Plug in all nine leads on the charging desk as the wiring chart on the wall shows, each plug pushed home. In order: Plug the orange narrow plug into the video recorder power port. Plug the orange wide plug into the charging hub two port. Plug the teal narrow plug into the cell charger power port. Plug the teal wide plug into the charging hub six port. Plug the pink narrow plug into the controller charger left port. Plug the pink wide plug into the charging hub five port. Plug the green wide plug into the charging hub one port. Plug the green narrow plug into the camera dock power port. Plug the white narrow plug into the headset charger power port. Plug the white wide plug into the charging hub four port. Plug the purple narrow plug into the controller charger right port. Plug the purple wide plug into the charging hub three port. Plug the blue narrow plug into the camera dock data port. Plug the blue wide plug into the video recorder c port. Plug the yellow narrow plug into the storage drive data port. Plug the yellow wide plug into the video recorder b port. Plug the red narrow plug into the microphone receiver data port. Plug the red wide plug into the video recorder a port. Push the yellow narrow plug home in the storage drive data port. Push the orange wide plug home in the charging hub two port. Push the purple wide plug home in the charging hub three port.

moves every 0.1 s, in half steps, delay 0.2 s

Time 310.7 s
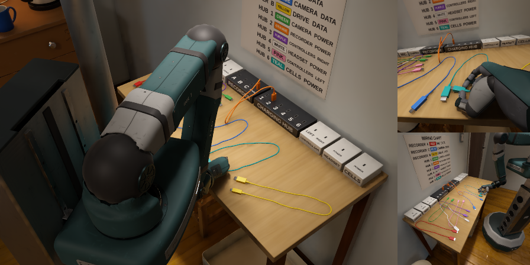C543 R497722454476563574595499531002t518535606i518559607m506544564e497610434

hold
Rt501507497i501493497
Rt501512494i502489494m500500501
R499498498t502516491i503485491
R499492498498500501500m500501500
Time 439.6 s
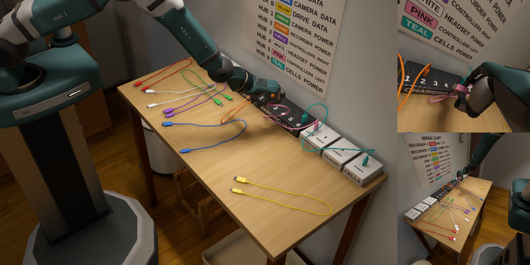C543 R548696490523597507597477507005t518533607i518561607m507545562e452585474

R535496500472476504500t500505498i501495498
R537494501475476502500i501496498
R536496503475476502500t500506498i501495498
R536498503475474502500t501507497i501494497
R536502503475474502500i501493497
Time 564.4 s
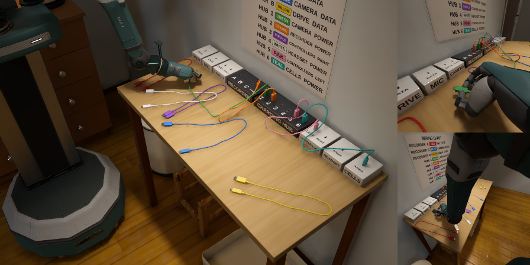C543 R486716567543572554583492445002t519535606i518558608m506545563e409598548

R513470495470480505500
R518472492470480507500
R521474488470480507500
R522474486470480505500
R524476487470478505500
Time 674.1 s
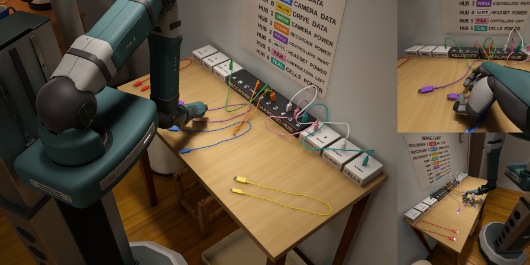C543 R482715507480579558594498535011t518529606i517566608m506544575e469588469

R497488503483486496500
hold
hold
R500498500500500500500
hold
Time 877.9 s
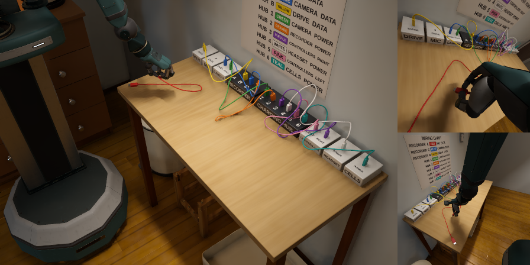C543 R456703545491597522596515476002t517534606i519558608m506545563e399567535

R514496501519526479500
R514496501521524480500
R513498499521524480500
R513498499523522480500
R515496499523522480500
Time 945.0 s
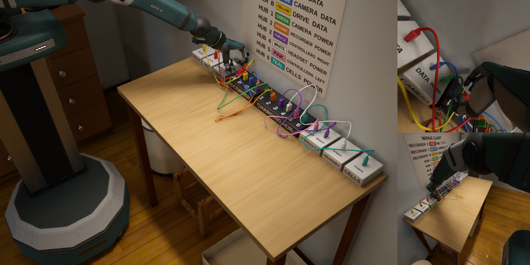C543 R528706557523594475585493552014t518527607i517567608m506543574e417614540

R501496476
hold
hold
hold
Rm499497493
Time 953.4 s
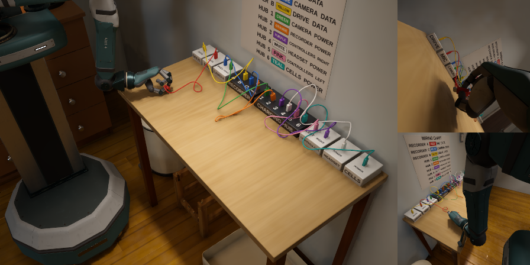C543 R463716546572569491567435536000t518534607i519554608m506545564e417609539

Rt500496500i500504500
R500498500t500493500i499510499m500499502
R498498500m500499505
R492498500t500497500m500499507
R485498503t500500499m500499507
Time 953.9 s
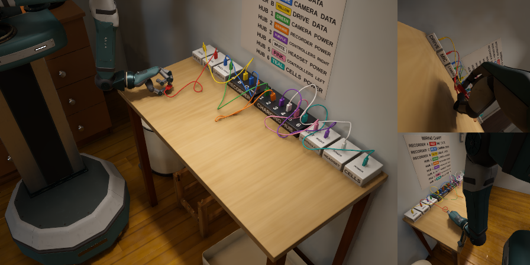C543 R463716547572569491567435536011t518527607i518563608m506544566e417609539

R481500504500498500500i499500500m500500505
R480500506t500501499i500499500
R480498506500498500500t500503500
R480494506502498502500m500500501
R487488505510502510500t500502500
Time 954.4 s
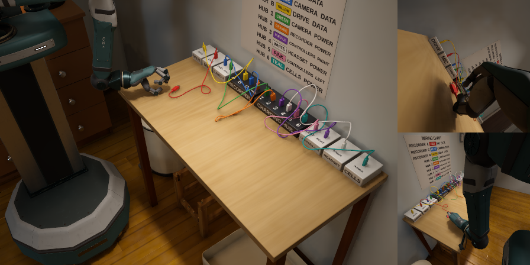C543 R458715548572569492566435537011t518528606i518564607m506544573e417609540

R495486503521504519500
R500484502526508524500
R500486502526508524500
R500486502526510524500
R502484502526510524500
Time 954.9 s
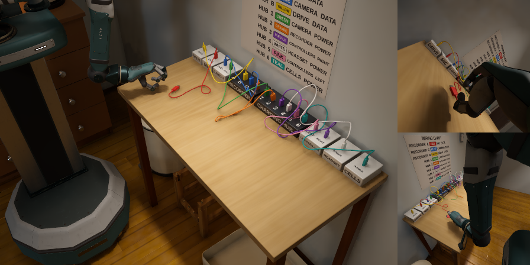C543 R456712549560580502578441523008t518530606i518564607m506543574e415599540

R500486502525512526500
R498486500523514525500
R499488496524514523500
R499492494524516523500
R500494492522518523500
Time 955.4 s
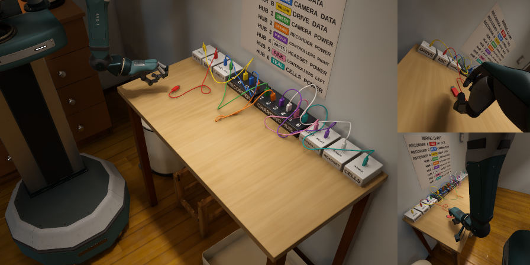C543 R455709550542589515590457501008t518530606i518564607m506543574e412587538

R498496489522518523500
R499498487522520521500
R499500485520520521500
R499500484520522523500
R499500484520522523500
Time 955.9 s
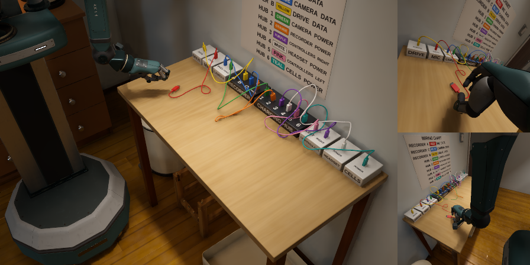C543 R454709548527592528595479478008t518530606i518564607m506543574e409579536

R499500485518522520500
R499500485517522518500
R500498490510514512500
hold
hold
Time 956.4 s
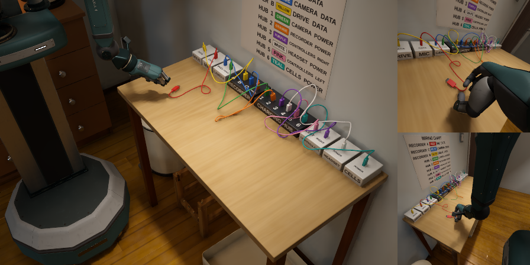C543 R453709545518591538591500459008t518530606i518564607m506543574e407575533

R500500498500500500500
R506504501502502498500t499497500i499503500
R528520514509506496500
R554538526514510491500
R562544525516510491500
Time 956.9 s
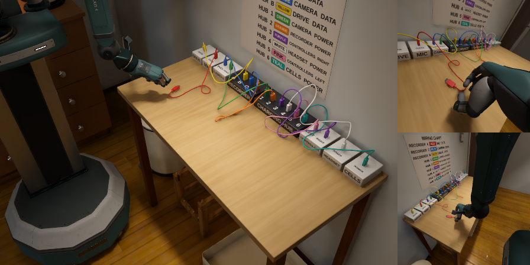C543 R456711546519589540590500456011t517528606i517566607m506543574e408577533

R555544520514510493500t500499500
R535538509509506494500
R516532499
R503522496
R500514498
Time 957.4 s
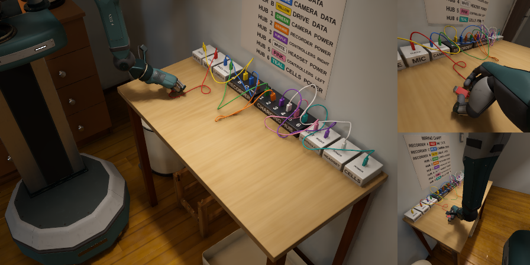C543 R468721551527584547587500450013t517527606i517567608m506544574e414592536

R498508498500500500500
hold
hold
Rt500504501i501496501
R500506500
Ri501496500
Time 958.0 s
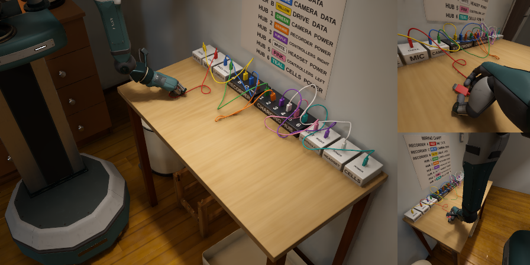C543 R468723550527584547587500450013t518527606i518566607m506544574e415593536

Rt499503500i500495500
Rt499503500i500495500
Rt499501500i500498500
Rt499500499i500499499
Rt499502498i500498498m500500497
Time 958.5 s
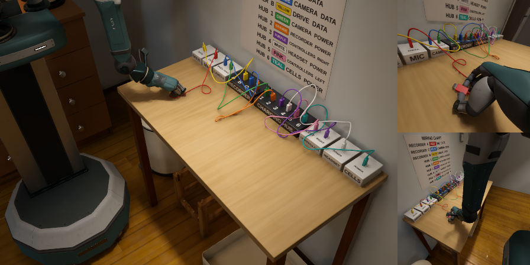C543 R468723550527584547587500450007t518530606i518561608m506544574e415593536

R498506500t499504498i500496498
Rm500500497
Rt500504499i501495499m500500497
Rm500500497
hold
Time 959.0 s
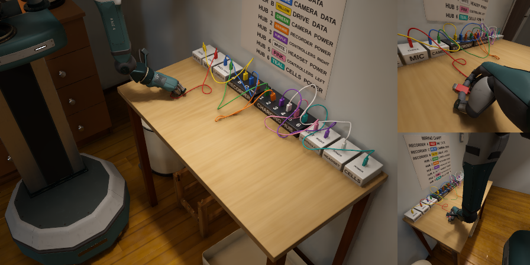C543 R468723550528584547587499450005t518532605i518561607m506544570e415594536

Rm500500497
R498506502502502500500
R498506502509508496500m500500497
R498506502519514490500
R498506502524518485500m500500497
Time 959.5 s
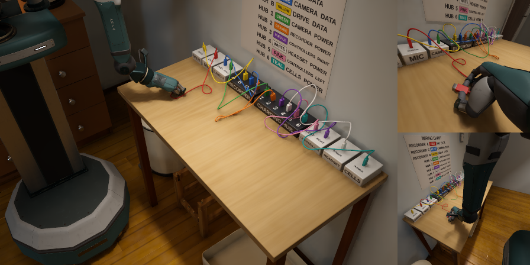C543 R468723550530582549586499448004t518533605i519561607m506544566e415594536

R498508502526518483500
R498506502526516483500
R498506502524514485500i500494498m500501499
R498506500515508489500
hold
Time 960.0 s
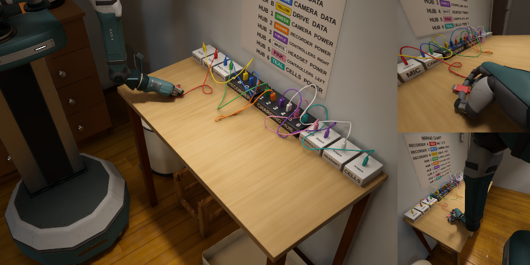C543 R469722551549564559577499437004t518533605i518561608m506544563e417603536

hold
Rt500503499i501493496
R498506502t500505498i502491495
R498500502
R498490502
R500474502497498504500
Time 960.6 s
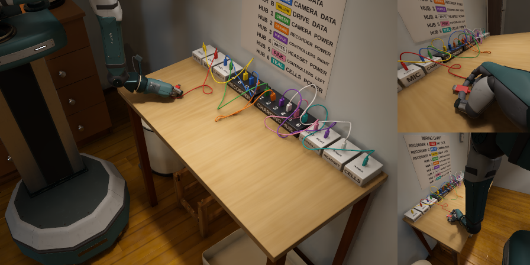C543 R469722550551562560577499436004t518533605i518561608m506545563e417604536

R502460500492496507500t500502499i501493496
R517444495485492511500t500500501i500495497
R535434489478490516500
R560440478474488519500t500501500i501495497
R578456471472488519500
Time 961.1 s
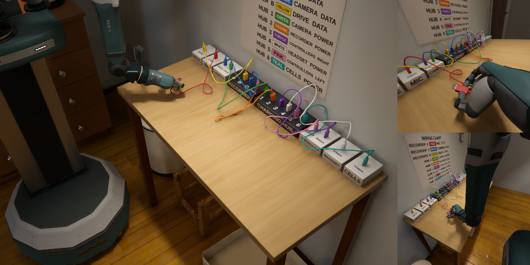C543 R472711549543571555580498440005t518532606i518561608m506545563e413589534

R577468473472484515500t500503498i501494497
R565474481471480512500t500504498i501493496
R552478486472478508500t500505498
R545482489472476506500i502492495
R540486492474476507500i501493496
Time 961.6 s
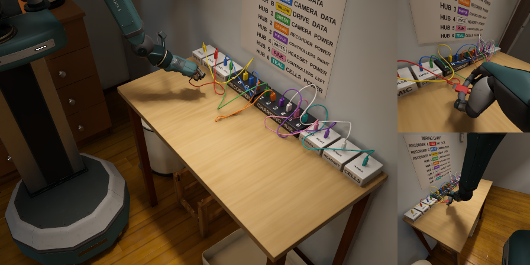C543 R489703544525588539589495454005t518532606i518560608m506545563e410581531

R538486496474476505500t500501499i501495497
R533486499475474503500i501496498
R531488500475474503500
R531488500475474503500t500501500
R531488500475474503500
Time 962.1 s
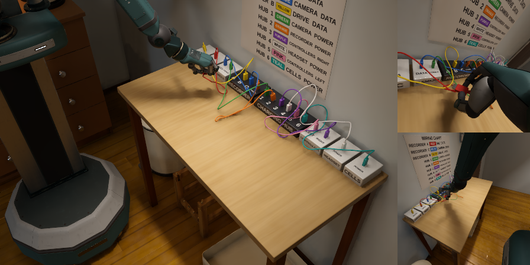C543 R499700542514597521597491478005t518532606i518560608m506545563e411581531

R528488502475472503500
R528488502475472503500
R530488502477472503500
R530488504477474501500
R529490506477472501500
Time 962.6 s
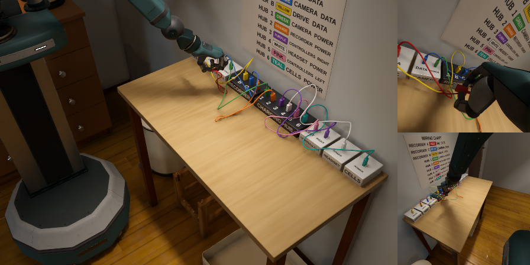C543 R507697542508600501600492505005t518532606i518560608m506545563e412584532

R531490507477472501500
R533490509478472499500
R532492511478472499500t500502499i501495497
R534494515478470497500t500503499i501494497
R537494520478470495500t500504498i501493496
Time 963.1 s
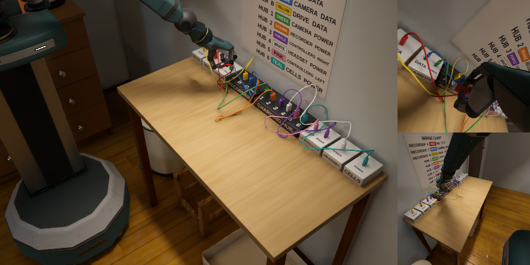C543 R515694543510598482595497532005t518532606i518560608m506545563e414590534

R541498527479470494500t500505498
R544506534481472492500t500506497i501492495
R545520538484474490500i502491494
R544534536486480491500i502491495
R530542525493488494500t501508498i502489495
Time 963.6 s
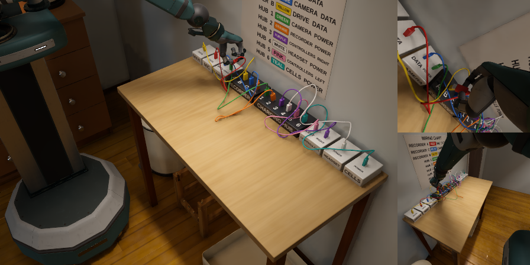C543 R527695550522592468583500556005t518533606i518560608m506545563e417603538

R516538513
R507522506t501506498i502491495
R502508502500500498500t500503499i501494496
hold
hold
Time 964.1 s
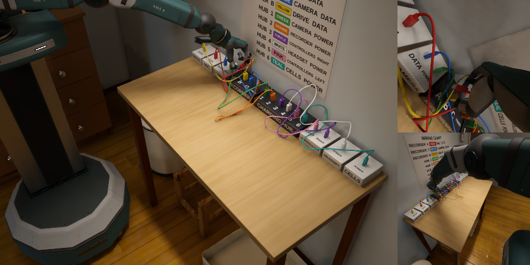C543 R531703553525591467579500561005t519532606i519560608m506545563e417618539

hold
Rt500502499
hold
R498502500
R498510502503502496500
R496516501506504493500
R498518500
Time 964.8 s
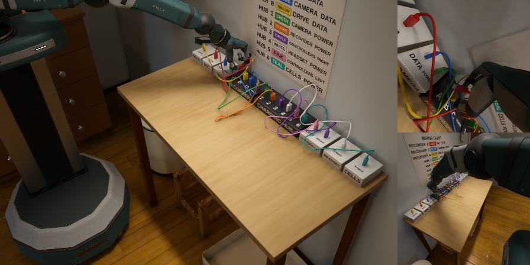C543 R531704554526591467580499560005t519532606i518560608m506545563e417617539

R500518498502502498500
R501516494
R504510493
R503506495500500500500
R503504496
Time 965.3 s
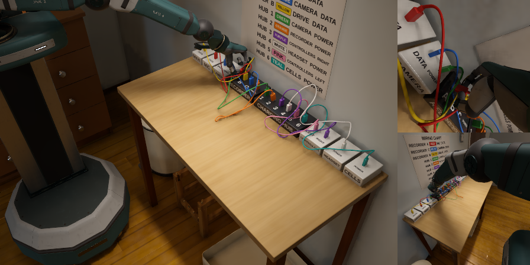C543 R531708553528591468581496559005t519532606i518560608m506545563e417620539

R500506498t499504498i501494498
R498506500
R498506502
R497504504
R495504503
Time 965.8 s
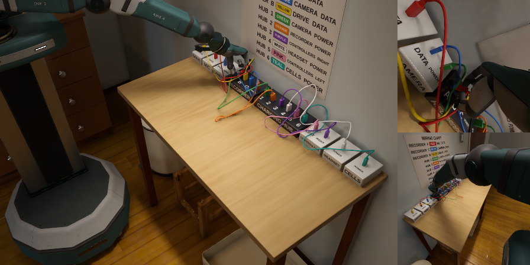C543 R532709553528591468581496559005t518533606i518560609m506545563e417622539

R495504505t500505498i501493496
R494504507t501506498i502491496
R492504507t501507497i502490495
Rt501508497
Rt501509496i502488494
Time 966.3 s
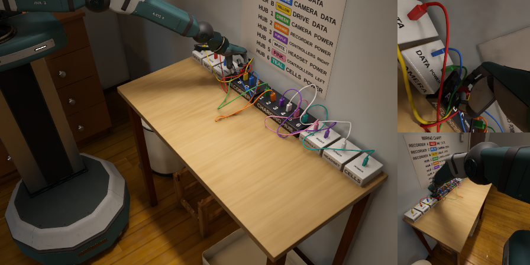C543 R531709554528591469581495559004t517533606i518560609m506545563e417620539

Rt501510496i502488493
hold
R498506502
R497506504
R497506505500498500500
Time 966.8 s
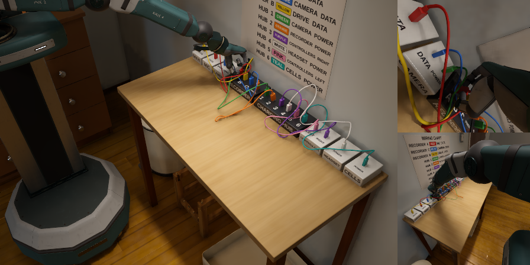C543 R531709554528591469581495559004t517533606i518560609m506545563e417620539

R496508507
R494508507
R492508507500498502500
R494510507
R494510507
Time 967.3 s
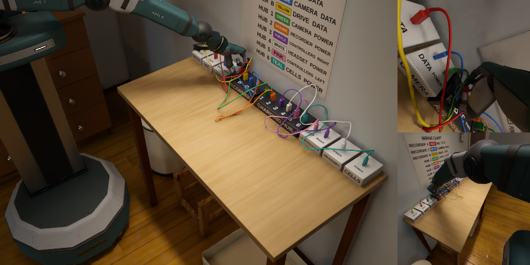C543 R530709555529591469580495559004t516533606i518560609m506545562e417620540

hold
hold
R495508503
Rt503512494i503486492
R495510503
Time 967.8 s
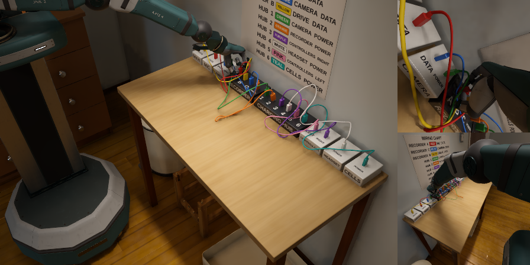C543 R530709556528591469580495560004t515533606i518560609m506545562e417620540

R495514503
R494518501
R494522501
R496526501
R494530501
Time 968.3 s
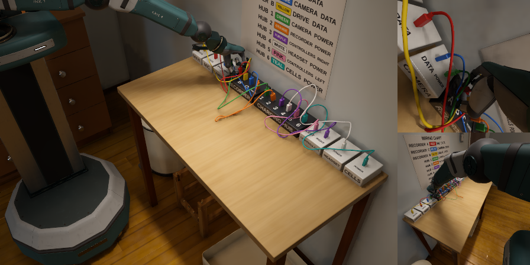C543 R530710556529591469580495560005t515533606i519560609m506545562e417620540

R494534501
R494538499
R492540498
R492538498
hold
